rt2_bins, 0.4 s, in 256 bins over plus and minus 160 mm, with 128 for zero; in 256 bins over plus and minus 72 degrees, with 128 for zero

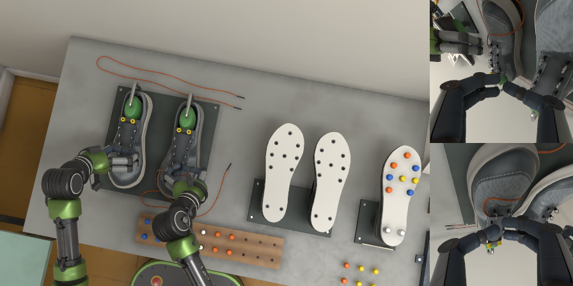R 579 69 103, 56 40 -73, -39 90 19, 3, tips 0 -11 130, 12 9 130, -12 10 131. L 589 193 149, 39 -75 -53, 40 66 -64, 3, tips 0 11 130, 12 -10 131, -12 -9 131. Base. Camera 489 -66 1452, 13 4 -99, 19 -98 -1

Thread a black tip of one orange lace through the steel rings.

0 131 131 124 108 126 142 249 128 128 128 128 128 128 128 128 128 128 128 128 128 128 128 248 128 128 128 128 128 128 128 128 128 128 128 128
